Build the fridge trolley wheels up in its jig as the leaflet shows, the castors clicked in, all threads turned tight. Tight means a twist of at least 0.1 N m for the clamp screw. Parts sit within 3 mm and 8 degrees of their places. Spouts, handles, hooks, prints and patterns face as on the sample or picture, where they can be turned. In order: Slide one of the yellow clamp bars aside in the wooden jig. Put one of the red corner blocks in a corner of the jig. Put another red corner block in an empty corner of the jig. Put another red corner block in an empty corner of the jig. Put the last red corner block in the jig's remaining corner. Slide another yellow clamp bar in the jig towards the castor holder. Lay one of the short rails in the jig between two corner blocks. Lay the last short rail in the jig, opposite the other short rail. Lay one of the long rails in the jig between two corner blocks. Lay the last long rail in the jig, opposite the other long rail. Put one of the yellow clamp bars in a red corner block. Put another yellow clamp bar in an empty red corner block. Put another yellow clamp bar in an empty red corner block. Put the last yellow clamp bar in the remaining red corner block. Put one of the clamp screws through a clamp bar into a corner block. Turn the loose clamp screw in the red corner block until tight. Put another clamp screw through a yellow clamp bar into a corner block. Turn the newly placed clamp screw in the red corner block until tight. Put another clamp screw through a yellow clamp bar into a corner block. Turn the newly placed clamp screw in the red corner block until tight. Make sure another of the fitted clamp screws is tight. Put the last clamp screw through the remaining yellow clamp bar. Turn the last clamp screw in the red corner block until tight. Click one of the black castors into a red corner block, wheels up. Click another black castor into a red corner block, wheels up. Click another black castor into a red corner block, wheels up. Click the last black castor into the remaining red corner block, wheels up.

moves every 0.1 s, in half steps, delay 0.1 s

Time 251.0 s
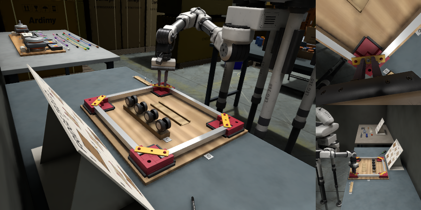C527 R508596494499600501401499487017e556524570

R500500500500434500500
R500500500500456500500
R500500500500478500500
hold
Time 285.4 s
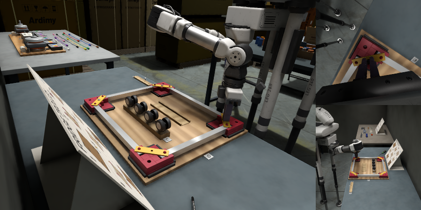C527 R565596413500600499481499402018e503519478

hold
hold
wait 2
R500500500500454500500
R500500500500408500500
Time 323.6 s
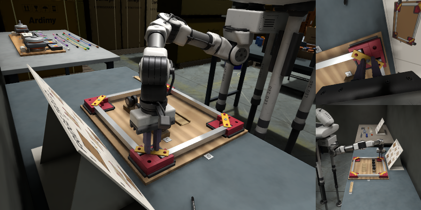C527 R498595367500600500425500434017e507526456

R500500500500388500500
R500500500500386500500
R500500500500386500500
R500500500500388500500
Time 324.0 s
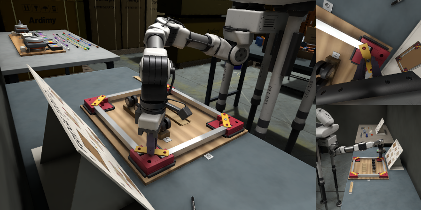C527 R498596367499600500498500400017e506530457

R500500500500388500500
R500500500500386500500
R500500500500386500500
R500500500500386500500
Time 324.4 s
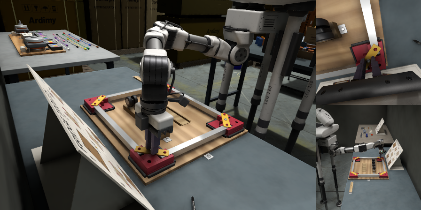C527 R498595367499600500573501431017e505533457

R500500500500386500500
R500498500500388500500
R500500500500388500500
R500500500502386500500
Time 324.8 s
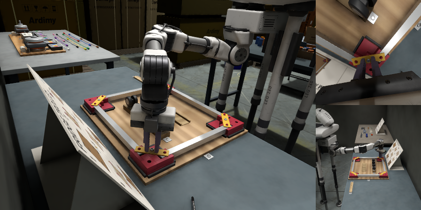C527 R498595367499600500600501507017e505535457

R502500500502386500500
R502500500500386498500
R500500500500388498500
R498500500500388500500
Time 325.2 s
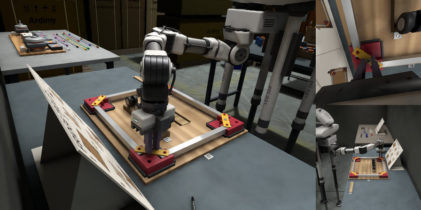C527 R498595367500600500561500579017e504538457

R500500500500386500500
R500500500500386500500
R500500500500386500500
R500500500500388500500
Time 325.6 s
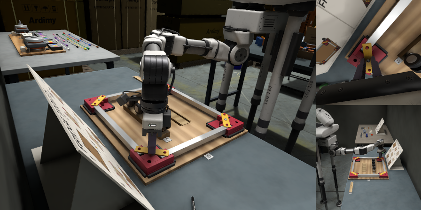C527 R498595367499600500483500599017e504539457

R500500500500388500500
R500500500500386500500
R500500500502392500483
R500500500502420500500
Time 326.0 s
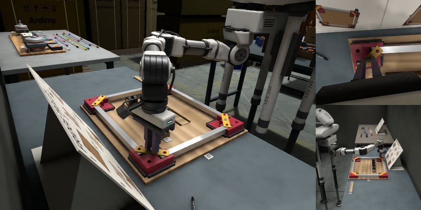C527 R498595367499600500416500554017e504541457

R500498498500450500500
R500498498500476500500
hold
R500500500
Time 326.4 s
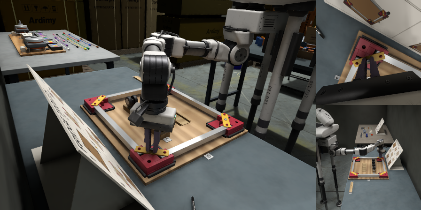C527 R498595367500600501403499524010e504541457

hold
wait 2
R500500500500546500500
R500500500500594500500
R500500500498612500500
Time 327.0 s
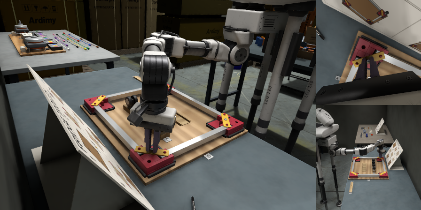C527 R498595367500600501411499546010e504540457

R500500500498612500500
R500500500500614500500
R500500500500614500500
R500500500500612500500
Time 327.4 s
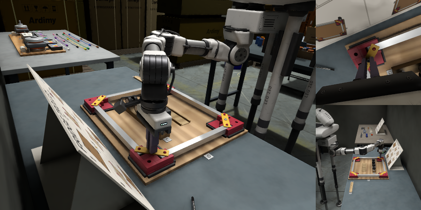C527 R498595367500600500474500597010e504539457

R500500500500612500500
R500500500500614500500
R500500500500614502500
R500500500500614500500
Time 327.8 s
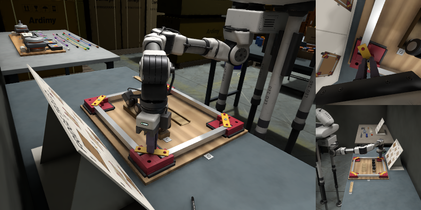C527 R498595367500600500554500584010e505537457

R500500498500614500500
R500500498500612500500
R500500498500612502500
R500500498500614502500
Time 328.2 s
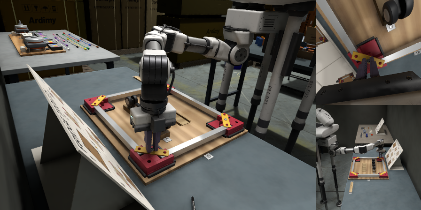C527 R498595367500600501598500517010e505534457

R500500498498614502500
R500500498498614500500e500496500
R500502498498614500500
R498502498500614502500
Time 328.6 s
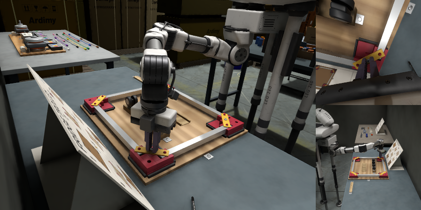C527 R498595367500600500579500438010e505533457

R498502500500612502500
R498502500500612500500
R498502500500614500500
R498502500500614502500
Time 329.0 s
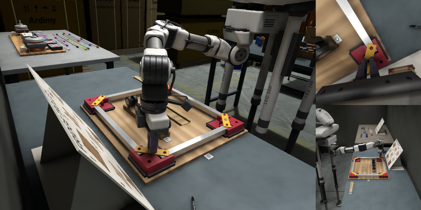C527 R498595367500600500508500400010e506530457

R498502500500614502500
R498502500500614500500
R498502500500608500510
R498502500500580502507
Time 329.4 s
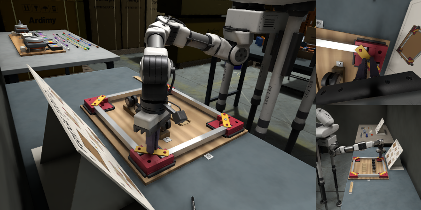C527 R498595367500600500432500427010e507526456

R498502500502548502500
R498502502502522500500
hold
hold
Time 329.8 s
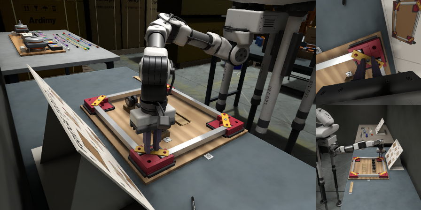C527 R498596367499600501412500452017e508525456

R502500500500500500500
hold
R500500500
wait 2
R500500498500454500500
R500500498500408500500
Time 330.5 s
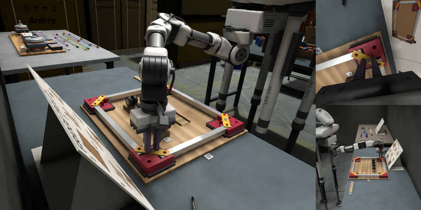C527 R498596367499600501414500449017e508526456

R500500500500388500500
R500498500500386498500
R500500500500386500500
R500500500500388500500
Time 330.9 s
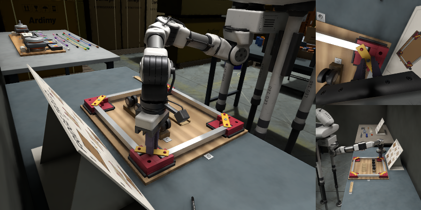C527 R498595367500600501478501403017e506529456

R500500500500388500500
R500500500500386498500
R500500500500386498500
R500500500500386500500
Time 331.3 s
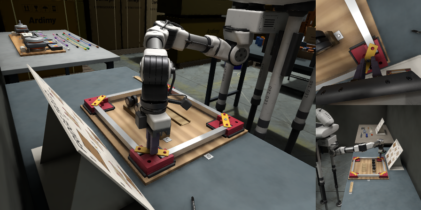C527 R498595367500600500557501418017e506532457

R500500500500388500500
R500500500500388500500
R500500500500386500500
R500500500500386500500
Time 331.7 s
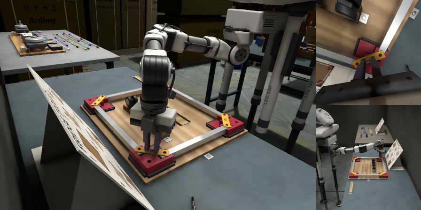C527 R498595367499600500599501486017e505535457

R500500500500386498500
R500500500500386498500
R500500500500388500500
R500500500500388500500
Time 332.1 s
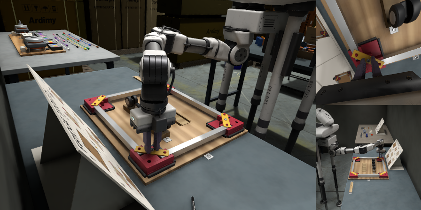C527 R498595367500600500576500565017e504537457

R500500500500386500500
R500500500500386500500
R500500500500386500500
R500500498500388500500
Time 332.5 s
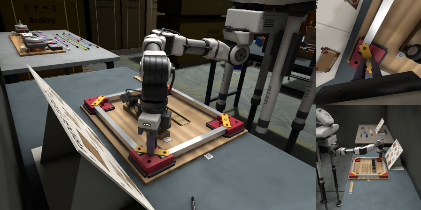C527 R498595367499600500504500600017e504539457

R500500498500388500500
R502500500500386500500
R500500500502386500500
R500500500502392500483
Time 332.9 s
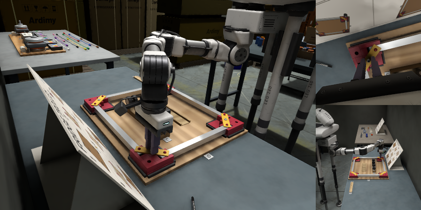C527 R498595367499600500429500570017e504541457

R500500500500420500500
R500500500500452500500
R500500500500478500500
R500500500500492500500
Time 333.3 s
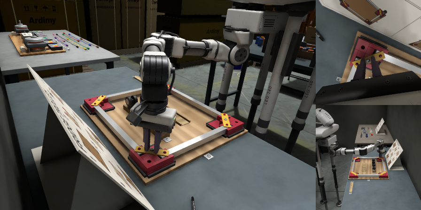C527 R498595367499600501403499526010e504541457

hold
hold
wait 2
R500500500500546500500
R500500500500594500500
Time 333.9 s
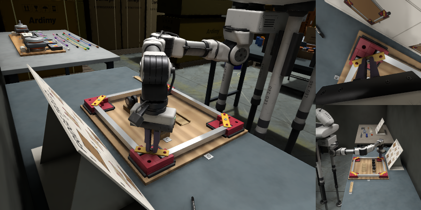C527 R498595367499600500404499528010e504541457

R500500500500612500500
R500500500500612500500
R500500500500614500500
R500500500500614502500
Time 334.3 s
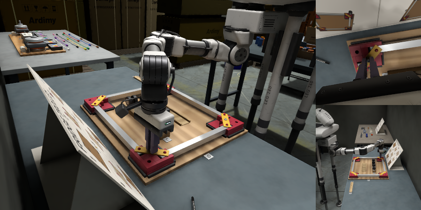C527 R498595367500600500454499589010e504539457

R500500500500612502500
R500500500500612500500
R500500500498614500500
R500500500500614500500
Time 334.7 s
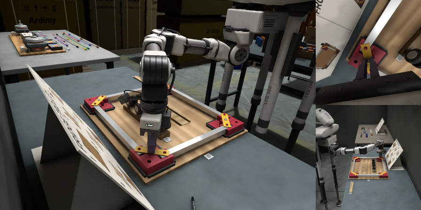C527 R498595367500600500535500594010e504538457

R500500500500614500500
R500500498500614502500
R500500498500612502500
R500500498500612500500
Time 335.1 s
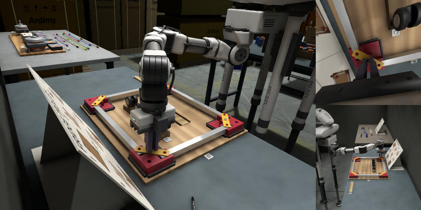C527 R498595367499600501593500537010e505535457

R500500498498614500500
R500500498498614502500e500496502
R500502498500614502500
R498502498500614500500
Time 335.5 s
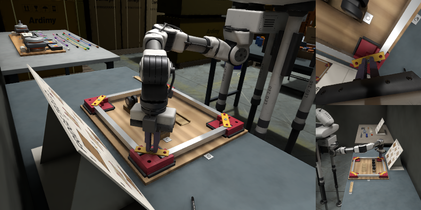C527 R498595367499600500590501456010e505534457

R498502500500612500500
R498502500500612502500
R498502500500614502500
R498502500500614502500
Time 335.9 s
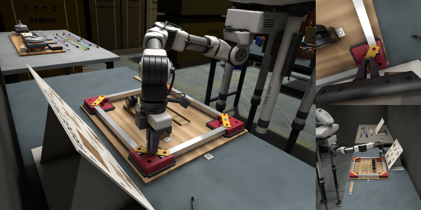C527 R498595367500600500529500404010e506531457

R498502500500614502500
R498502500500614502500
R498502500500614500500
R498502500500608500510
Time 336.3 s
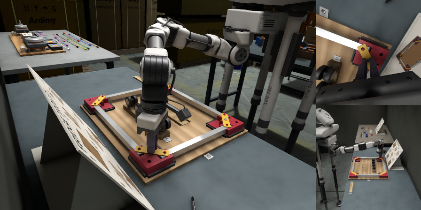C527 R498595367499600500448500415010e507528457

R498502500500580500508
R498502502502548500500
R498502502502522500500
R498502500500508502500
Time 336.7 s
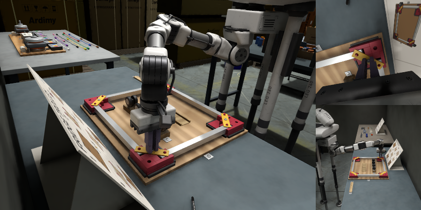C527 R498596367500600500413500451018e508526456

hold
hold
hold
hold
R502500500500452500500
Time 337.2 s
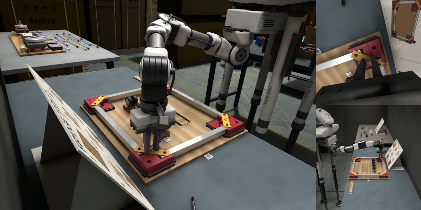C527 R498596367499600500412499452018e508526456

R502500500500406498500
R500500500500388498500
R498498500500388500500
R500500500500388500500
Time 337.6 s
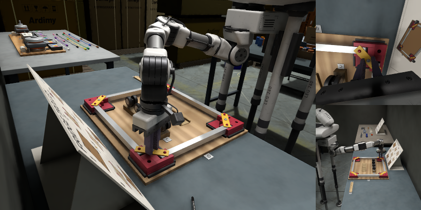C527 R498596367500600500458500409018e507529457

R500500500500386500500
R500500500500386500500
R500500500500388500500
R500500500500388500500
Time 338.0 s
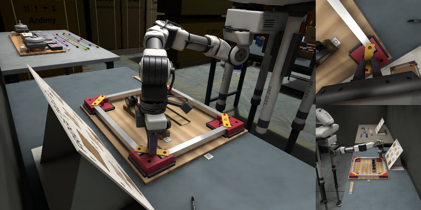C527 R498596367500600500539501408018e506532457

R500500500500386500500
R500500500500386500500
R500500500500386500500
R500500500500388500500
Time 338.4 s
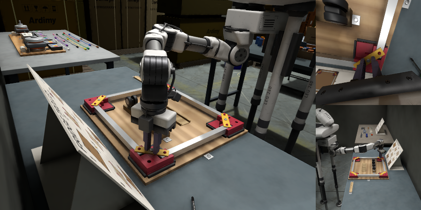C527 R498596367499600500594501467018e505535457

R500500500500388500500
R500500500500386500500
R500500500500386500500
R500500500502386500500
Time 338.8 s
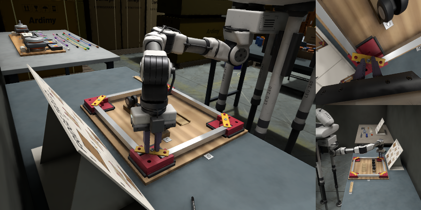C527 R498596367499600500588501547018e504537458

R502500498502386500500
R502500498500388498500
R500500500500388498500
R498500502500386500500
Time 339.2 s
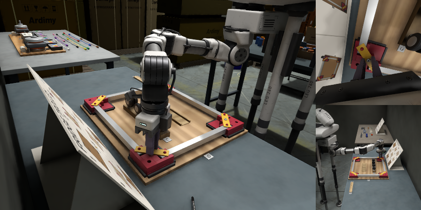C527 R498596367500600500525500597018e504539457

R500500500500386500500
R500500500500388500500
R500500500500388500500
R500500500500386500500
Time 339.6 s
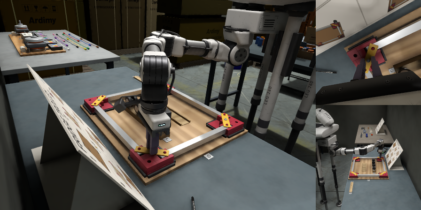C527 R498596367499600500445500584018e504541457

R500500500500392500483
R500500500500420500500
R500500500500450500500
R500500500500476500500
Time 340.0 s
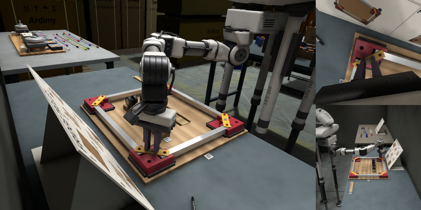C527 R498596367500600500405500531010e504542457

hold
hold
hold
hold
R500500500500546500500
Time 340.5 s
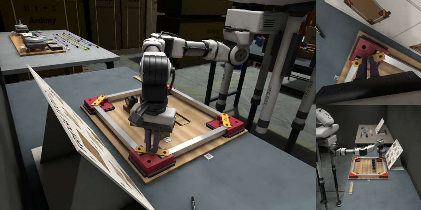C527 R498596367500600500403500525010e504542457

R500500500500592500500
R500500500500612500500
R500500500500614500500
R500500500500614500500
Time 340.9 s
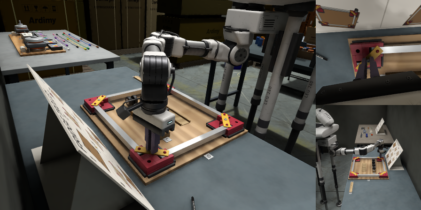C527 R498596367499600500445500584010e504540457

R500500500500614500500
R500500500500612500500
R500500500500612500500
R500500500500614500500
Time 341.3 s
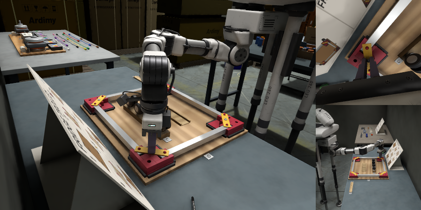C527 R498596367499600500525500597010e504538457

R500500500500614500500
R500500498500614500500
R500500498500614500500
R500500498500612500500
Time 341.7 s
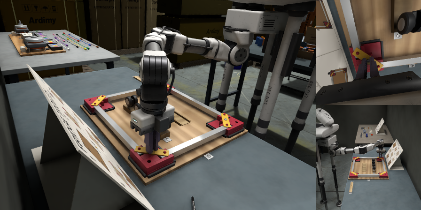C527 R498596367500600500589500546010e505536457

R500500498500612502500
R500500498500614502500
R500500498498614500500e500494500
R500500498498614500500
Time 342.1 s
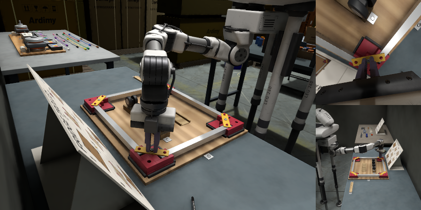C527 R498596367500600501594501466010e505534457

R500500498500614500500
R500500498500612502500
R498500500500612502500
R498500500500614500500
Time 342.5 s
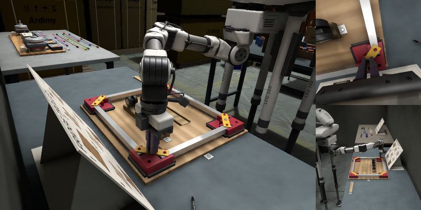C527 R498596367499600501538501408010e506532457

R498500500500614500500
R498502500500614502500
R498502500500614502500
R498502500500614502500
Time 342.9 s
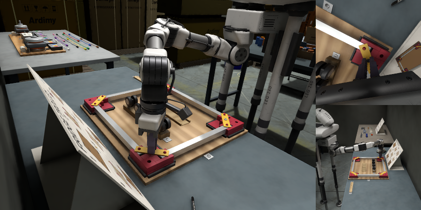C527 R498596367500600500457500410010e507528457

R498502500500608500510
R498502500500580500508
R498502500500548502500e501498496
R500502500502522502500
